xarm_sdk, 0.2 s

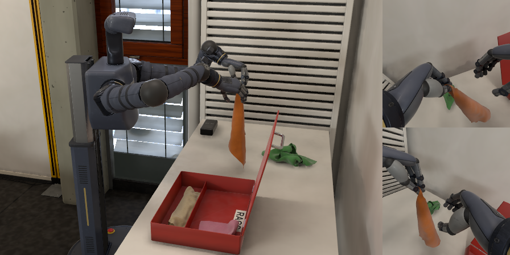R 567 -82 1153, 21 44 -87, 97 3 25, 43, tips 15 18 124, 21 76 125, 4 76 125, -13 75 122, -28 77 109. L 596 23 1178, 24 -35 -90, -95 9 -29, 0, tips 15 -42 125, 22 -53 126, 4 -51 126, -12 -47 122, -28 -49 110. Base. Camera 482 -1881 1747, -5 92 -38, 100 6 0
right.set_servo_cartesian([566.9, -82.1, 1153.1, 163.9, -25.0, 98.6])
right.set_gripper_position(378)
right.move_thumb(14.9, 17.9, 124.4)
right.move_index(21.0, 75.6, 125.0)
right.move_middle(4.2, 75.6, 125.1)
right.move_ring(-12.8, 75.5, 121.5)
right.move_little(-27.6, 77.5, 109.4)
left.set_servo_cartesian([596.4, 23.4, 1178.0, -162.2, -18.3, -101.1])
left.set_gripper_position(0)
left.move_thumb(15.4, -41.7, 125.3)
left.move_index(22.5, -52.8, 126.4)
left.move_middle(4.4, -51.4, 125.8)
left.move_ring(-12.5, -46.7, 122.0)
left.move_little(-27.9, -49.4, 109.6)
base.move(0.0, 0.0, 0.0)

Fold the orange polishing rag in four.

right.set_servo_cartesian([566.9, -82.2, 1153.1, 163.9, -25.0, 98.6])
right.set_gripper_position(380)
right.move_thumb(14.8, 17.5, 124.5)
right.move_index(20.8, 76.3, 125.0)
right.move_middle(4.2, 75.9, 124.9)
right.move_ring(-12.9, 75.7, 121.6)
right.move_little(-27.4, 77.4, 109.4)
left.set_servo_cartesian([596.3, 23.4, 1178.1, -162.2, -18.3, -101.1])
left.move_thumb(17.1, -65.0, 115.5)
left.move_index(19.9, -38.2, 120.4)
left.move_middle(4.8, -44.5, 122.4)
